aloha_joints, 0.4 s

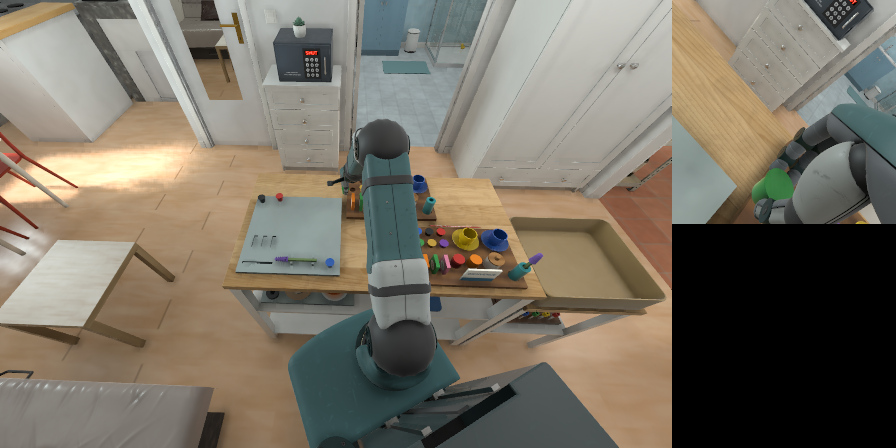R joints 19 53 90 -2 -1, 685 -198 896, 3 -2 -100, 95 -31 3, 23, tips 16 27 124, 21 66 125, 4 63 126. Torso joints 700. Base. Head -24 53. Camera 8 143 1644, 55 -24 -80, -40 -91 0
[0.329, 0.917, 1.577, -0.030, -0.021, 0.23, 0.016, 0.027, 0.124, 0.021, 0.066, 0.125, 0.004, 0.063, 0.126, 0.700, 0.000, 0.000, 0.000, -0.416, 0.920]

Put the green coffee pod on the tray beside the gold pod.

[0.385, 1.123, 1.240, 0.091, -0.032, 0.08, 0.015, 0.031, 0.123, 0.021, 0.063, 0.125, 0.004, 0.061, 0.125, 0.700, 0.000, 0.000, 0.000, -0.416, 0.920]
